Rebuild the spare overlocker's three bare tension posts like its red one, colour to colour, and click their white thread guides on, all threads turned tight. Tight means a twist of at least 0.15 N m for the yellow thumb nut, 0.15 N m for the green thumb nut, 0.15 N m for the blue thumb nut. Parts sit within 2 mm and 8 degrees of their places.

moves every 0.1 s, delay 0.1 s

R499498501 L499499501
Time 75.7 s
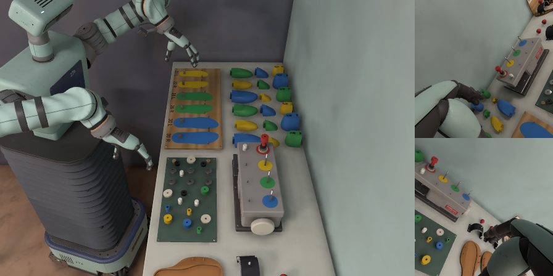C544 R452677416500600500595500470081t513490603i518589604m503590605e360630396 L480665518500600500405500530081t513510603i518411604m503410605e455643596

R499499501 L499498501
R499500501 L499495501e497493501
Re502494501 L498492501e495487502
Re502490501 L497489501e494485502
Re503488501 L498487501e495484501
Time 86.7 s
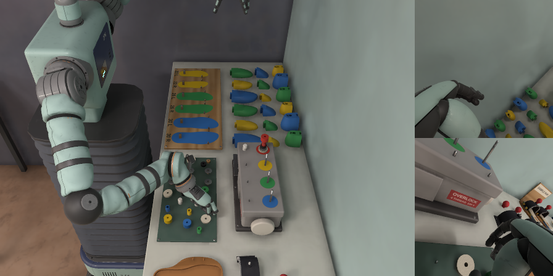C544 R500745422506599508573501431027t513512591i513567591m505537562e426684385 L521630539500600500400500502081t513510603i518411604m503410605e464600605

R500511499i500501500
hold
hold
R499505501
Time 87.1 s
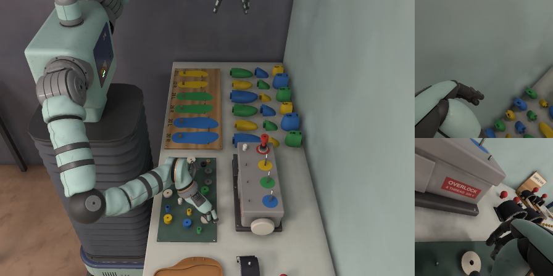C544 R500749421507599508570500428028t513512591i513567591m505537562e426685387 L521630539500600500400500502081t513510603i518411604m503410605e464600605

R498512501
R498513501
R499511501
R499507500500501500500
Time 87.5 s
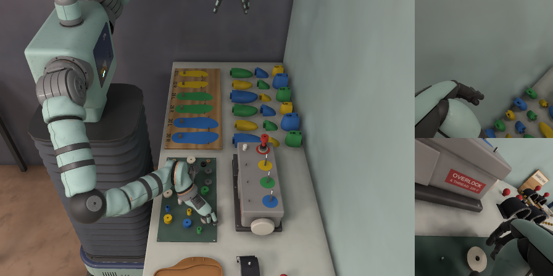C544 R500755421507599507570500428028t513512591i513568591m505537562e426688389 L521630539500600500400500502081t513510603i518411604m503410605e464600605

R499504500
hold
Rt500499500
hold
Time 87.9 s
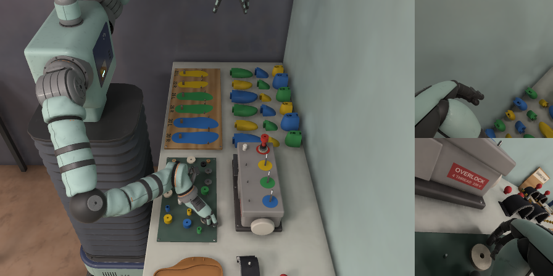C544 R500756421507599507569500428028t513512590i513568591m505537562e426688389 L520630539500600500400500502081t513510603i518411604m503410605e464600605

hold
R499501500t500502500i500497500
R499499500t500504500i500495500
hold
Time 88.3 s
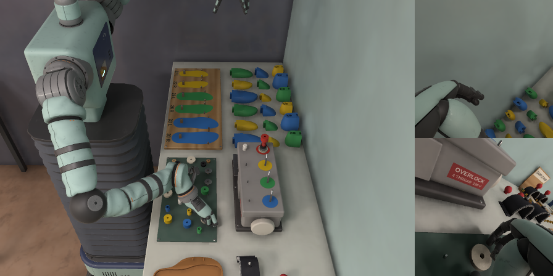C544 R500756421507599508569501428026t513513590i513566591m505537562e426688389 L521630539500600500400500502081t513510603i518411604m503410605e464600605

R499499500t501504500i501495500
Ri501495500
Rt501502500
Rt500502500i500495500
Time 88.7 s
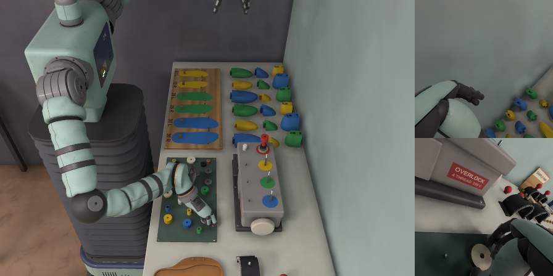C544 R500756421507599507569500428019t514516590i514560591m505537562e426688389 L521630539500600500400500502081t513510603i518411604m503410605e464600605

Rt500502500i500495500
Rt500504500
R499496501t500501500i500499500
R499487500t500502499i500499499m500500497e502494495
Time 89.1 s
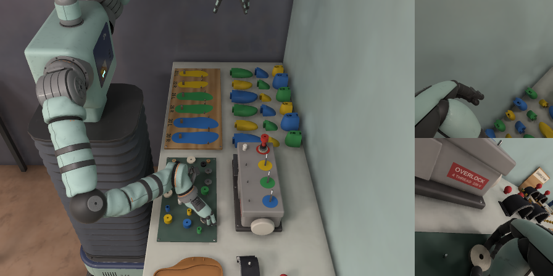C544 R500755421507599507569500428017t514518591i514557592m505537562e426688389 L521630539500600500400500502081t513510603i518411604m503410605e464600605

R500475500e503489492
R503460503500499500500t501504499i501496499e504487491
R507450506500498500500m500500497e509485493
R515451512500498500500t500503500e518489499
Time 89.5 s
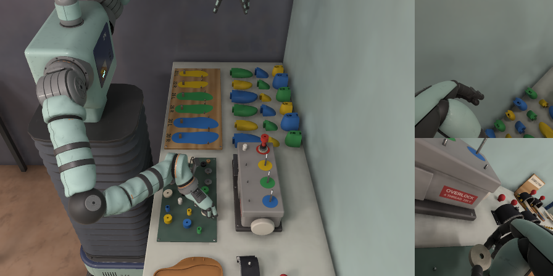C544 R501740422507599508570500429016t514519590i514558592m505537559e428683385 L521630539500600500400500502081t513510603i518411604m503410605e464600605

R525455518500497500500m500500497e528494508
R532462524500496500500e535498515
R536467527500496500500e538499520
R538472528500496500500e539498525
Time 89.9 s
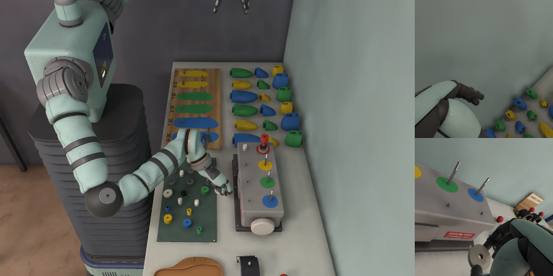C544 R515723432507599508574500433016t514519591i515557592m505537556e442681391 L521630539500600500400500502081t513510603i518411604m503410605e464600605

R539474529500496500500e539496527
R540477530500496499500e538494530
R541481530500496499500e537493532
R542485530500496499500e535490535
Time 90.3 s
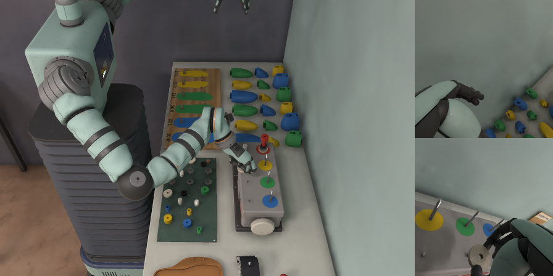C544 R534713445506599508578501437016t514519591i515557592m505537556e459678404 L521630539500600500400500502081t513510603i518411604m503410605e464600605

R541491530500497499500e532490536
R533496525500497499500
R523500518500497499500
R512499508
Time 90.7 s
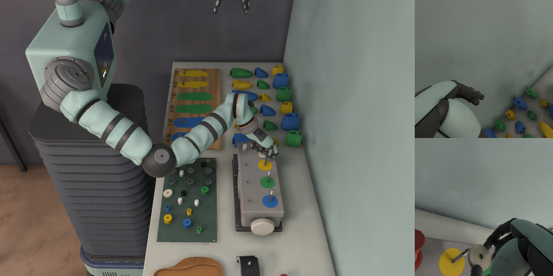C544 R549712456505600508581501441016t514519591i515557592m505537556e470674417 L521630539500600500400500502081t513510603i518411604m503410605e464600605

hold
R498499499
hold
hold
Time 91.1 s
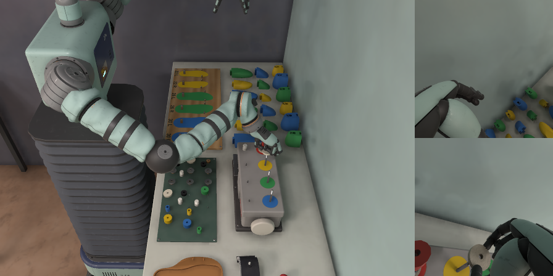C544 R550712456506599508581500441016t514519591i515557592m505537556e471674418 L521630539500600500400500502081t513510603i518411604m503410605e464600605

hold
hold
R499499499
R499499499
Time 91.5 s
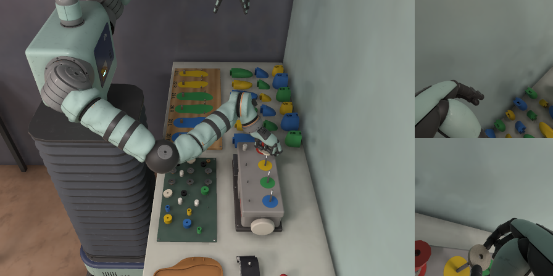C544 R550712456506599508581500441016t514519591i515557592m505537556e471674418 L521630539500600500400500502081t513510603i518411604m503410605e464600605

hold
hold
R499499500503500503500
R500499500506500505500
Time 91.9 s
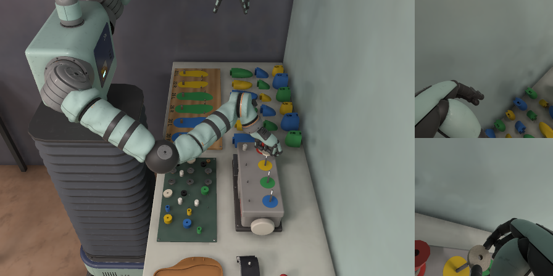C544 R550712456504599510581503441016t514519591i515557592m505537556e471674418 L521630539500600500400500502081t513510603i518411604m503410605e464600605

R500498500505500505500
R500498500503500503500
R499501500502500502500
R498503500
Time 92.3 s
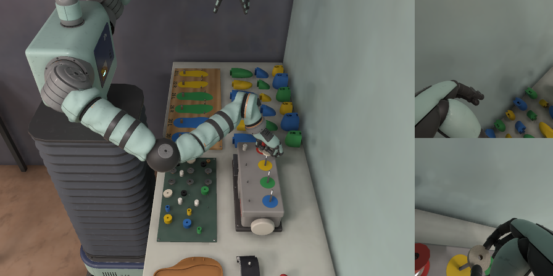C544 R550713456499599516580511441016t514519591i515557592m505537556e471673418 L521630539500600500400500502081t513510603i518411604m503410605e464600605

R498503500
R499503500
R499504500
R499506500
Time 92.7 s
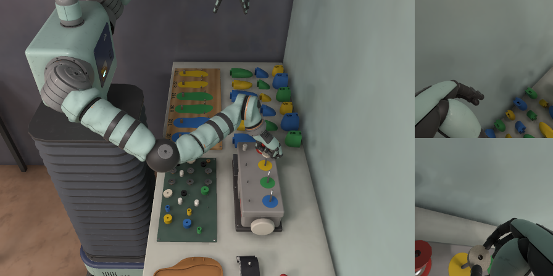C544 R550715456498599516580511442016t514519591i515557592m505537556e471674419 L521630539500600500400500502081t513510603i518411604m503410605e464600605

R499511499
R498515499
R498517500
R499521499
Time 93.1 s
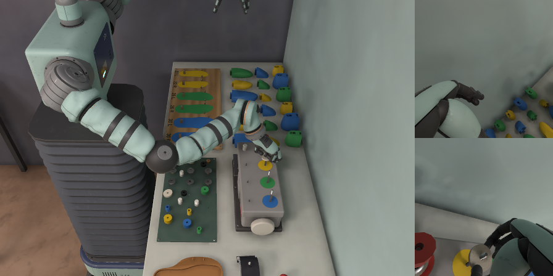C544 R550720456499599516581510442015t514519589i515557591m505537556e470676419 L520630539500600500400500502081t513510603i518411604m503410605e464600605

R500525498
R502519499t500502500i500497499
R500511501t500502500m500500501
Rt500502500i500498500
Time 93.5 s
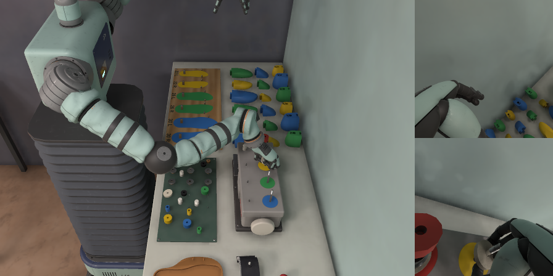C544 R551727455498599516580511441010t514522590i515553590m505537554e469678421 L521630538500600500400500502081t513510603i518411604m503410605e464600605

R497501503t500502500i500498500
Rt500502499i500498500
Rt500502499i500498500
Rt500502500i500498500
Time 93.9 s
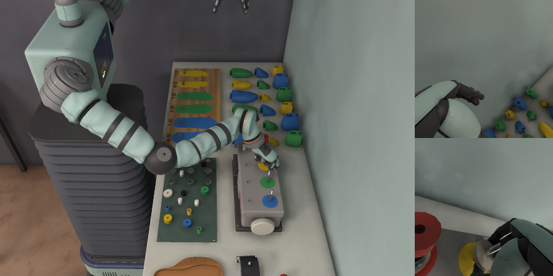C544 R550727455499599516580511441007t514525589i515551590m505538554e469679421 L520630539500600500400500502081t513510603i518411604m503410605e464600605

R500499501
Rt500502500i500498500
R499499501
Rt501503499i500498500
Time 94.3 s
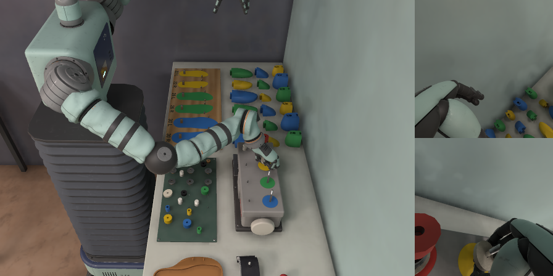C544 R551727455499599516580511442005t514526590i515549591m505537554e469678421 L521630539500600500400500502081t513510603i518411604m503410605e464600605

hold
Ri500498500
Rt500503500
hold
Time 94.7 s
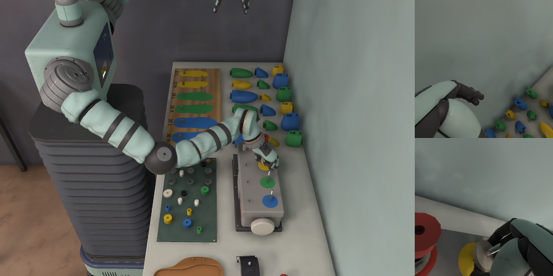C544 R550727455499599516580511442003t514526590i516547591m505537554e469678421 L521630539500600500400500502081t513510603i518411604m503410605e464600605

R498497502498500498500t500497502i499506502m500500502
R497496503496500495500t499488503i498517503m500499506
R497495503495500494500t498482502i497523502m500500504
R497495503495500496500t499484501m500500503
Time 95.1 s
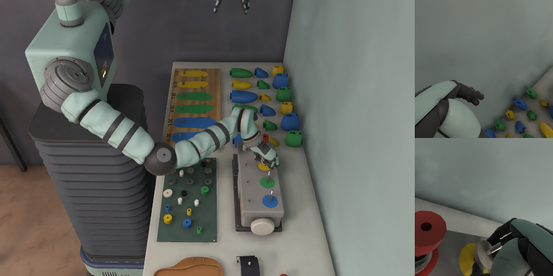C544 R550726456504599511581503441019t513517593i514561593m505537558e468679420 L521630539500600500400500502081t513510603i518411604m503410605e464600605

R497497502497500498500m500500505
Ri500504500m500500504
R499498499
hold
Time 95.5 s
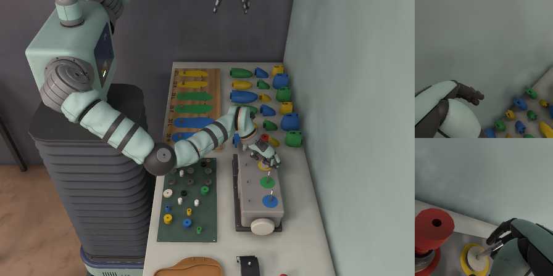C544 R550726456506599508581500441033t513508593i513571593m505537563e468680420 L521630539500600500400500502081t513510603i518411604m503410605e464600605

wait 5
R498498500
hold
hold
R499496500
R499490500
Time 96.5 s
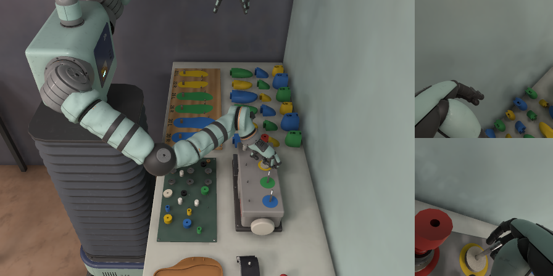C544 R550725456506599508581500441034t513508593i513571593m505537563e468680420 L521630539500600500400500502081t513510603i518411604m503410605e464600605

R499482499
R499477499
R499475500
R499476500
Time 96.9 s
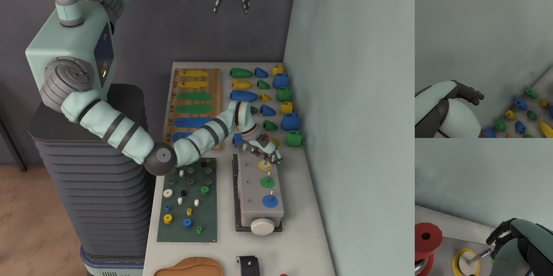C544 R550718456506599508581500441034t513508593i513571593m505537563e469677419 L521630539500600500400500502081t513510603i518411604m503410605e464600605

R499480500
R499488499
hold
hold
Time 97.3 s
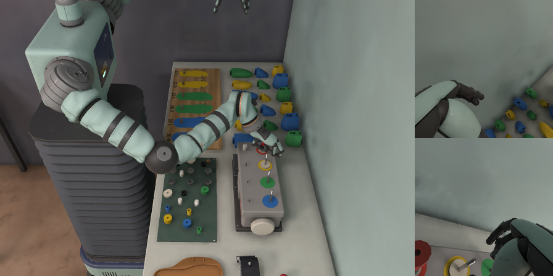C544 R550711456506599508581500441034t513508593i513571593m505537563e470676419 L521630539500600500400500502081t513510603i518411604m503410605e464600605

hold
R494495502t500502499
R487493505t500504499i500497500m500500498
R474501511500502500500t500502498i500498498m500499500e493509497
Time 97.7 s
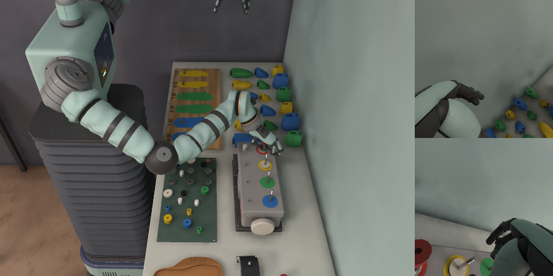C544 R547710457506599508581500441032t513509592i513571593m505537563e469677418 L521630539500600500400500502081t513510603i518411604m503410605e464600605

R462510517500503500500t500501500i500499500e488516498
R456514519500503500500t500502500i500498500m500500498
R455514520500503500500t500499500i500501500m500501500
R455515520500503500500t500501500i500498499m500500499
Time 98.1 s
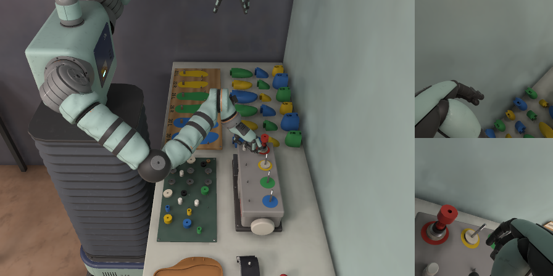C544 R530716465507599508578499438029t513511592i513568593m505537561e462686418 L521630539500600500400500502081t513510603i518411604m503410605e464600605

R455515521500503501500t500501500i500498499m500500498
R455515520500504501500e479527515
R455515520500504501500t500500499i500500499m500500501e475529518
R455516520500504500500e464536527
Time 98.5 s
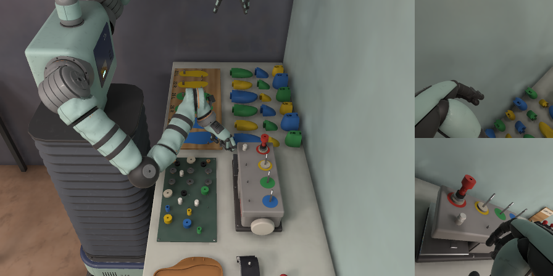C544 R510723474507599508575500434028t513512592i513567592m505537560e452698424 L521630539500600500400500502081t513510603i518411604m503410605e464600605

R456517520500503500500e454538534
R458522518499503501500m500500501e454530530
R462528516499504500500
R470535513500503500500e476510505
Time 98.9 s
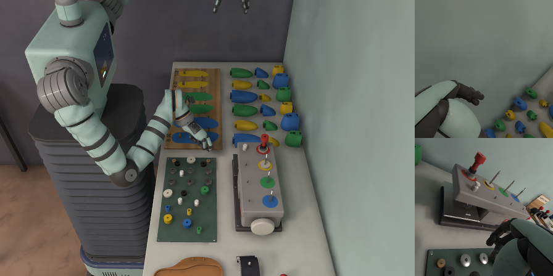C544 R492733482508599507571499430028t513511591i513568591m505537562e434711435 L520630539500600500400500502081t513510603i518411604m503410605e464600605

R478538509500502500500e484506500
R487533504
R494524501501501501500
R498512500
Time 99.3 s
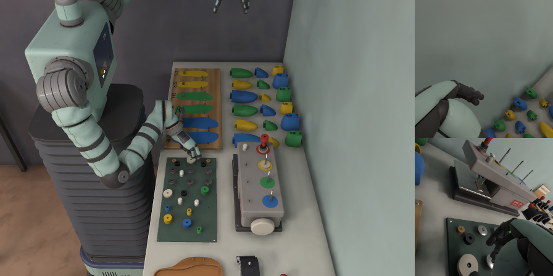C544 R486748485508599507569500428028t513511591i513568591m505537562e429713435 L521630539500600500400500502081t513510603i518411604m503410605e464600605

R499503500500500500500
hold
hold
R499508499t500503500i500497500e495501501
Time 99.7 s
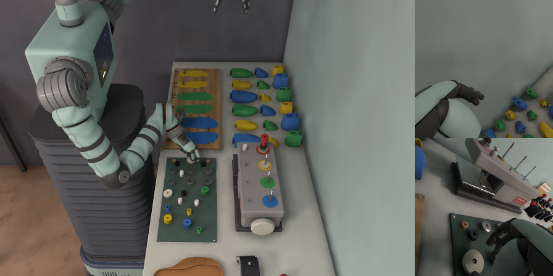C544 R486749485508599507569500428028t513511591i513568591m505537562e430713434 L521630539500600500400500502081t513510603i518411604m503410605e464600605

R499516499t500505500i500495501e493502501
R499511499e497501500
Rt501504500i501495500
Ri501495500
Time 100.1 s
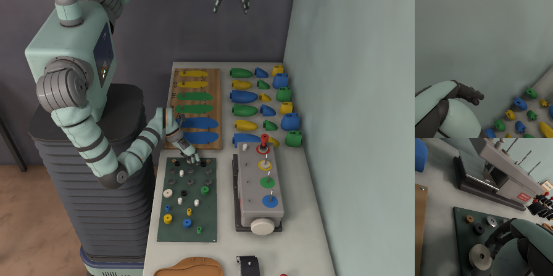C544 R486754485508599507569500428021t513516591i513563592m505537562e428713435 L521630539500600500400500502081t513510603i518411604m503410605e464600605

Ri501495500
Rt499496500i500495500
Rt499498499i500499499
Rt500501499i500499499m500500498
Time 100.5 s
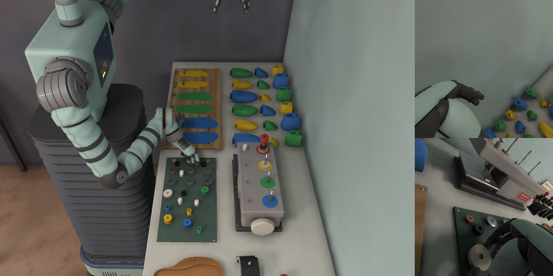C544 R486754485508599507569500428020t513514591i514558592m505537562e428713435 L521630539500600500400500502081t513510603i518411604m503410605e464600605

R499497500m500500497
R499487500t500503500i500498500
R501476498m500500497
R510467491500499500500i500497499
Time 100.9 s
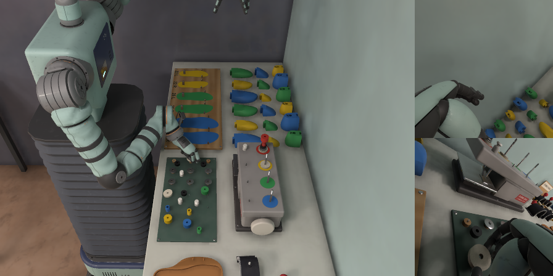C544 R486749485507599507569500428018t513517590i514558592m505537559e426714436 L521630539500600500400500502081t513510603i518411604m503410605e464600605

R522463483500498500500t500502500e512496496
R531466477500498500500i500496499e521492489
R536470473500498500500e525489485
R537472471500497500500
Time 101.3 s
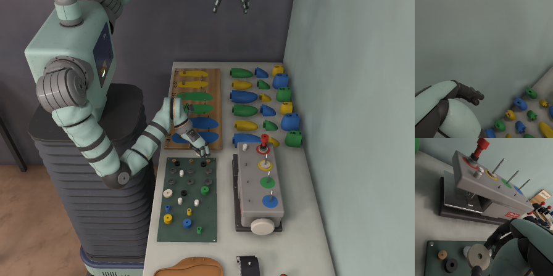C544 R499734475507599508572501430016t513518591i514556591m505537558e434711432 L521630539500600500400500502081t513510603i518411604m503410605e464600605

R537473471500497499500t500502499i500497500
R537474471500497499500e528481480
R537474471499496500500e528477478
R537474471499496500500e527475479
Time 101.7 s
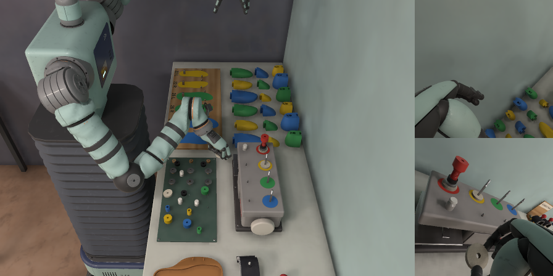C544 R516723463506600508575500434015t514518591i514556592m505537558e446703424 L521630539500600500400500502081t513510603i518411604m503410605e464600605

R538474471500497499500t500502499m500500499e525474480
R539477471500497499500e523474481
R540480470500497499500e522472483
R540486469500497499500i501496498m500500499
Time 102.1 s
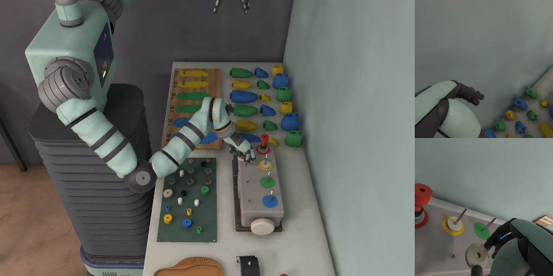C544 R534713449506600508578500438015t514519591i514557592m505537557e457691416 L521630539500600500400500502081t513510603i518411604m503410605e464600605

R539491470500497499500
R532496475500498499500
R522500482500498499500
R510500491
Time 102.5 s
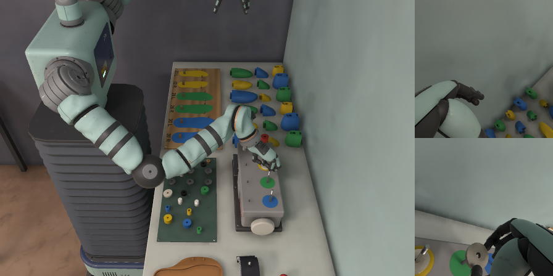C544 R549712438506599508581500441015t514519591i515556591m505537556e462682413 L521630539500600500400500502081t513510603i518411604m503410605e464600605

R502500498
hold
hold
hold
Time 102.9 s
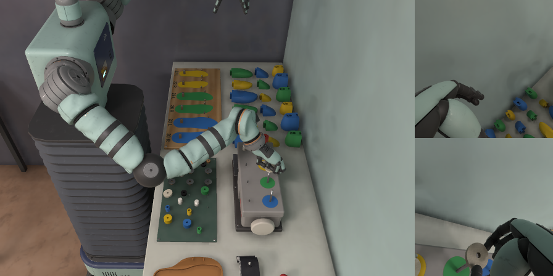C544 R550712438506599508581500441015t514519591i515556591m505537556e463682413 L521630539500600500400500502081t513510603i518411604m503410605e464600605

hold
hold
R499499501
hold
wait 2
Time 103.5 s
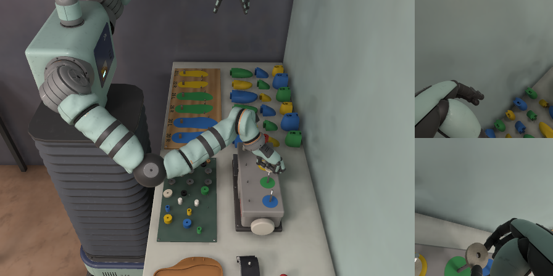C544 R550712438506599508581500441015t514519591i515556591m505537556e463682413 L521630539500600500400500502081t513510603i518411604m503410605e464600605

R498498499502500504500
R498498498504500508500
R499497497504500509500
R499497497504500509500
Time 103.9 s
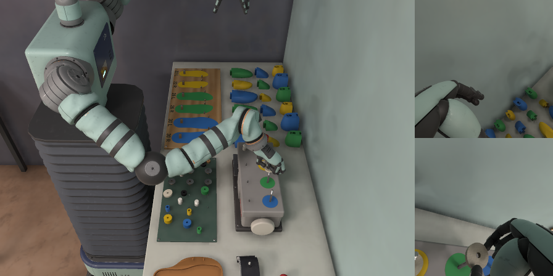C544 R549712437497599513580510441015t514519591i515556591m505537556e465680414 L521630539500600500400500502081t513510603i518411604m503410605e464600605

hold
Rt500503498i500497500
hold
hold
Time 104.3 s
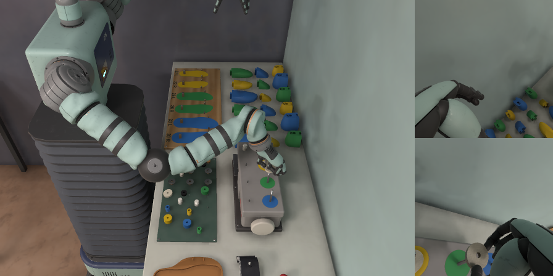C544 R549712437492599515580515442015t514519591i514557592m505537556e466679415 L521630539500600500400500502081t513510603i518411604m503410605e464600605

hold
hold
R499498499
hold
hold
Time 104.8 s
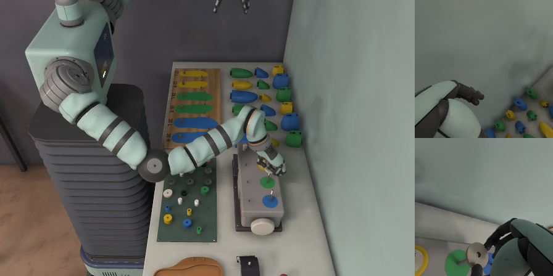C544 R549712437492599515580515442015t514520591i514557592m505537556e466679414 L521630539500600500400500502081t513510603i518411604m503410605e464600605

hold
R498501500
R498504500
R498505500
R499504500
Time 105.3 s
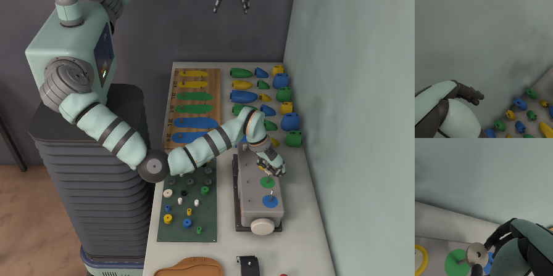C544 R549713437492599515580515442015t514520591i514557592m505537556e465680414 L521630539500600500400500502081t513510603i518411604m503410605e464600605

R499504501
R499505501
R499510500
R499515500
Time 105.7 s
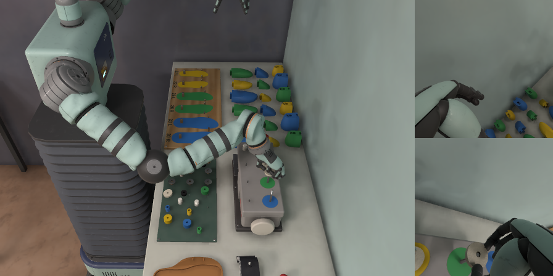C544 R549716437492599515580515442014t514520591i514557592m505537556e465681415 L521630539500600500400500502081t513510603i518411604m503410605e464600605

R498518500
R498520500
R501521499i501498499
R501514500t501502501i501497499
